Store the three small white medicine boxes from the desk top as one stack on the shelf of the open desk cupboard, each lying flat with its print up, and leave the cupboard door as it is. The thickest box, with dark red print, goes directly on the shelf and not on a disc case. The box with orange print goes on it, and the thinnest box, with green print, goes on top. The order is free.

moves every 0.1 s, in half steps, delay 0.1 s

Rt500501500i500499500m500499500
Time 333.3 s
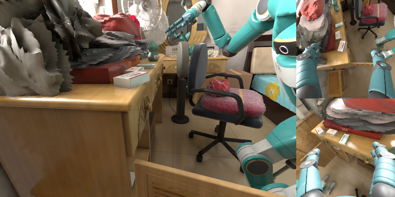C521 R535482451426554460462516591126t500425646i512574647m488574647e622511470 L500457312507565576589530467126t500575645i512426647m488426647e534471230

R494502490502498500500t500509500i500491500m500491500
R485508477504496498500t500512500i500488500m500488500
R474512459506492496500t500511500i500489500m500489500
R464518441508488496500t500508499i500490499m500490499
R455522426510484496500t500506500i500489500m500489500
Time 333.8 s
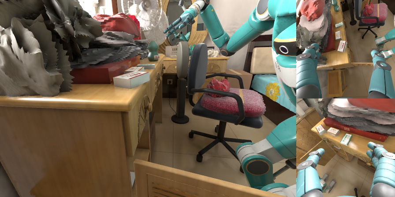C521 R531484444429557458458514590106t500438646i512561647m488561647e620510470 L500457312507565576589530467126t500575645i512426647m488426647e534471230

R451524418512482496500t500506500i500489500m500489500
R450526414512482497500t500506500i500495500m500495500e442484502
R450528414510482498500t500507500i500496500m500496500e436488497
R450528412510482498500t500499500e430486495
R452528414510482498500t500507501i500490500m500490500e425486489
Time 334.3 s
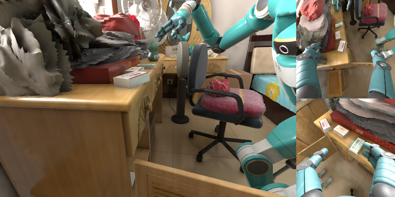C521 R518491421438564454444506583086t500447646i512550647m488550647e606505472 L500457312507565576589530467126t500575645i512426647m488426647e534471230

R452528412510482498500t500503500i500499500m500499500e421492481
R452528410510482500500t500506500i500497500m500497500e419498471
R454530410510484500500t500501499i500504500m500504500e418502463
R454530410508484500500e418504455
R456530412508484500500e422506451
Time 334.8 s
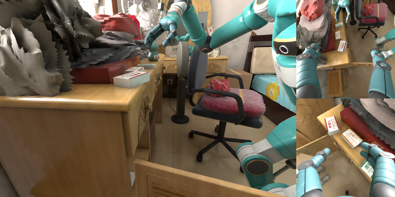C521 R505499397447570451432500573078t500451646i512546647m488546647e585503466 L500457312507565576589530467126t500575645i512426647m488426647e534471230

R458530410508484500500e426506445
R458530410510484500500e427506439
R458530412510484500500
R460530414508484500500
R463528422506486500500
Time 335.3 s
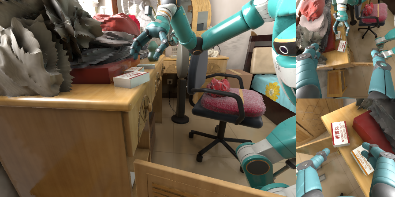C521 R493508371456575450421494561080t500451645i512548647m488548647e562504448 L500457312507565576589530467126t500575645i512426647m488426647e534471230

R469526433506488500500
R474522447506492500500
R480516457504494500500
R485512469502494500500
R491508482
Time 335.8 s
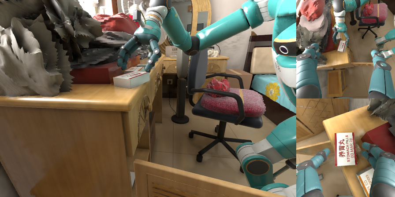C521 R487514358460577450416492554080t500451645i512548647m488548647e554503438 L500457312507565576589530467126t500575645i512426647m488426647e534471230

hold
hold
hold
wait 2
R500500504
R500502506
